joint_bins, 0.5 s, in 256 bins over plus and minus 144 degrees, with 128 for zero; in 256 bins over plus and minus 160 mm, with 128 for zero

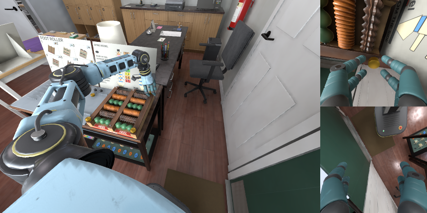R joints 122 84 -91 132 113 -110 -29, 316 -301 263, 0 0 -100, 16 99 0, 112, tips 19 -66 131, 19 66 131, -19 66 131, -19 -66 131. L joints 76 63 -79 78 -88 79 44, 543 382 76, 11 -17 -98, 87 50 1, 33, tips 19 25 131, 19 -25 131, -19 -24 131, -19 24 131. Torso joints 613. Base. Head 33 49. Camera 118 43 550, 55 36 -75, 55 -84 0

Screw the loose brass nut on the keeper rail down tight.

128 128 128 128 128 128 128 255 128 128 128 128 128 128 128 128 128 128 128 128 129 129 125 138 113 127 193 77 128 128 128 128 128 128 128 128 128 128 128 128 128 128 128 128 128 128
